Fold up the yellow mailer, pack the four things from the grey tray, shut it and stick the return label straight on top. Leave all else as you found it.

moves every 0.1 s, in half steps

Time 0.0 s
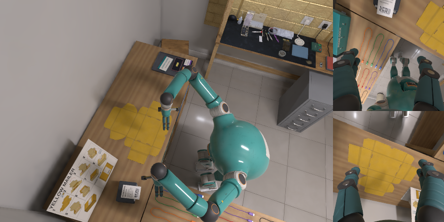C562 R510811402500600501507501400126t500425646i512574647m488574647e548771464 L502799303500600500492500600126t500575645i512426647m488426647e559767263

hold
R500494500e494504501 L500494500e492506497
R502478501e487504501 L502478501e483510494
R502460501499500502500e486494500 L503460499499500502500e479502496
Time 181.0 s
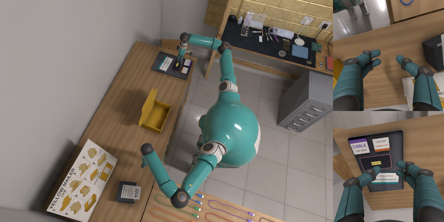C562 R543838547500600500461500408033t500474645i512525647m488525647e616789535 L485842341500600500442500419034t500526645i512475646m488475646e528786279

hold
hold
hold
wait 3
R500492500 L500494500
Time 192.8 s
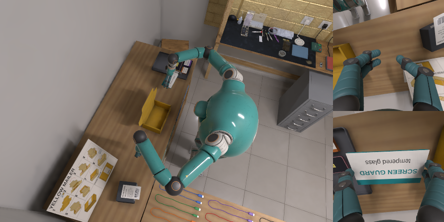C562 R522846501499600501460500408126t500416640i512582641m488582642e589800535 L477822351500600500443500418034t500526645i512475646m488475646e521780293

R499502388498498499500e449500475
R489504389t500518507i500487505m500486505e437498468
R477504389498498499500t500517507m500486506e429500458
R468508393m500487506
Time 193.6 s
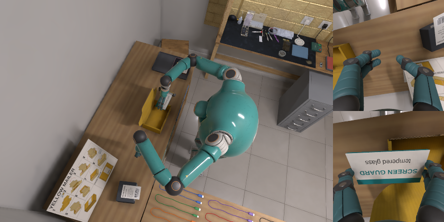C562 R509849455501600500462501407126t500416640i512582641m488582642e559799514 L477822351500600500443500418034t500526645i512475647m488475646e521780293

R457510395499498502500i500489505
R457506395499498502500t500514506m500489504
R459506404
R471506430
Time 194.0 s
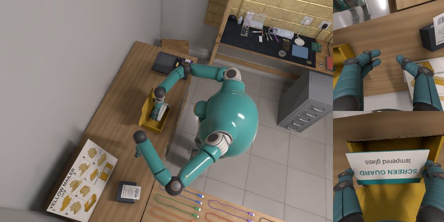C562 R501850436500600500463500407126t500415640i512583641m488582642e547800495 L477822351500600500443500418034t500526645i512475647m488475646e521780293

R485504460
Rt500515506i500488505m500487505
R499500497
R500500500t500516507i500487506
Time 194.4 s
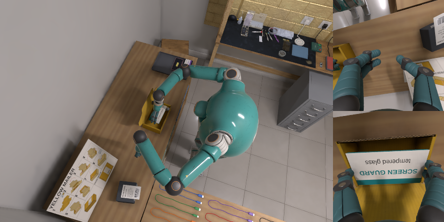C562 R499851431500600500463500407126t500415640i512583641m488582641e545800490 L477822351500600500443500418034t500526645i512475647m488475646e521780293

Rt500518508i500485506m500485506
R497504501t500520508i500484506m500484506
R492526509t500519508i500485506
R489550514t500517507i500486505m500486506
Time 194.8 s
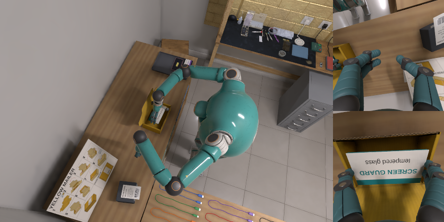C562 R498854432500600500463500407126t500415640i512582642m488582642e545801490 L477822351500600500443500418034t500526645i512475647m488475646e521780293

R491564511t500516507i500487505
R495568504i500488504m500488505
R500568500t500515507i500489505
R500562500t500514506
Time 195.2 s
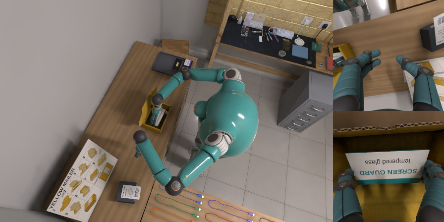C562 R497869433500600500463500407126t500415640i512582641m488582642e547808489 L477822351500600500443500418034t500526645i512475647m488475646e521780293

R500544500m500489504
R500528500t500513506i500490504
R500514500m500490505
R500506500m500490505
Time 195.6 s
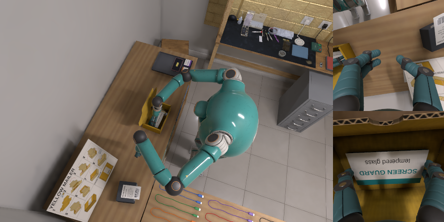C562 R497874433500600500463500407126t500415640i512582642m488582642e548811488 L477822351500600500443500418034t500526645i512475646m488475646e521780293

R500504500t500515506i500489504m500489505
Rt500514506i500490504
Rt500513506i500491504m500490504
Rt500515507i500489505m500489505
R500500500500500500500t500517508i500488505m500488505
Rt500518508m500487505
